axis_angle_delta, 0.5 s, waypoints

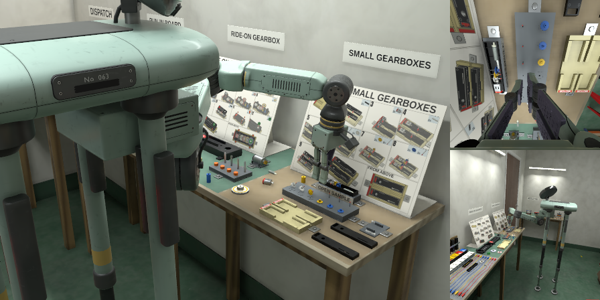R 680 -51 81, 0 12 -99, -100 1 0, 8. Base. Camera -285 -774 628, 60 71 -37, 76 -65 -1

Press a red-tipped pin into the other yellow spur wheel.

position: 0.4 0.0 -0.6; rotation: -1.00 0.01 0.00 6.7; gripper: 0.9
base: 0.0 0.0 0.0
